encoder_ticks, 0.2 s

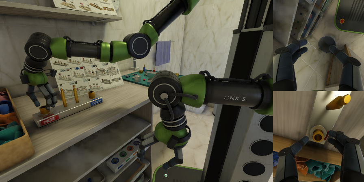R joints -34 45 53 -25 -67 -138, 677 133 76, -1 1 -100, -100 8 1, 52, tips 0 -35 145, 12 34 147, -12 34 147. L joints 0 -44 136 0 -110 0, 210 221 -28, 37 -1 -93, -93 0 -37, 60, tips 0 39 145, 12 -38 146, -12 -38 146. Torso joints 607. Base. Camera 190 518 314, 21 -91 -36, -98 -22 -2
1659,2559,2653,1759,1285,481,52,0,-35,145,12,34,147,-12,34,147,2048,1547,3593,2049,800,2045,60,0,39,145,12,-38,146,-12,-38,146,607,0,0,2048

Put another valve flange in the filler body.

1672,2517,2832,1768,1152,437,52,0,-35,145,12,34,146,-12,34,147,2046,1547,3593,2049,800,2047,60,0,39,145,12,-39,147,-12,-39,147,607,0,0,2048
